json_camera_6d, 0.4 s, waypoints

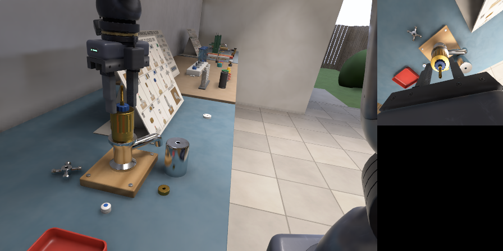R -136 -45 461, -10 90 42, 52 -31 80, 44. Camera 1194, 11 -90 -42
{"arm": {"position": [-0.136, -0.045, 0.461], "rotation": [-0.849, -0.294, 0.438, 0.519, -0.311, 0.796], "gripper": 0.044}}

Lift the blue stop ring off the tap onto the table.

{"arm": {"position": [-0.136, -0.045, 0.461], "rotation": [-0.849, -0.295, 0.438, 0.519, -0.311, 0.796], "gripper": 0.002}}
